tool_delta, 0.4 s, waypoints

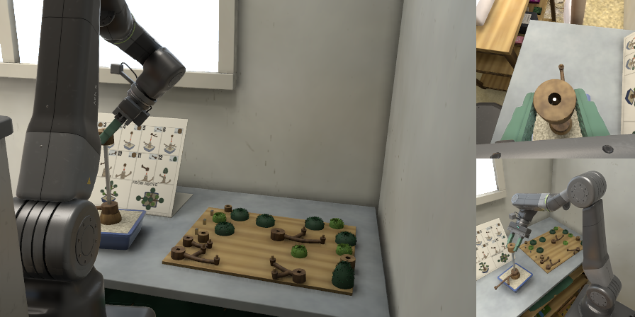R -320 277 1075, -68 74 -1, -1 0 100, 40. Base. Camera 555, 1 29 96, 100 -2 0

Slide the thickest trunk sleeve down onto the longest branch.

R424500582500500500494 B500500500
